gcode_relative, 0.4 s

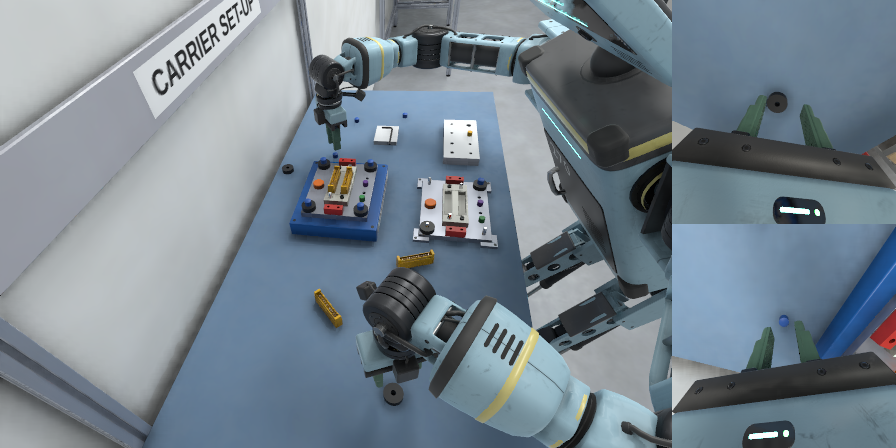R 608 -329 52, 0 0 -100, -39 92 0, 30. L 509 356 52, 0 -1 -100, -97 -23 0, 48. Base. Camera 553 613 670, 6 -70 -71, -100 0 -9

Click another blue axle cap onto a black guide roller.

T1 G91 G1 X0.0 Y0.0 Z0.0 A0.0 B0.0 C0.0 S40.1
T2 G91 G1 X5.1 Y13.1 Z-0.7
